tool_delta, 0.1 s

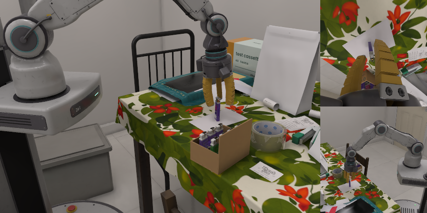R 175 374 858, 11 99 2, 94 -11 33, 45. Camera 441, -2 41 91, 100 4 0

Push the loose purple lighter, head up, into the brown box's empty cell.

R501498500511501518499
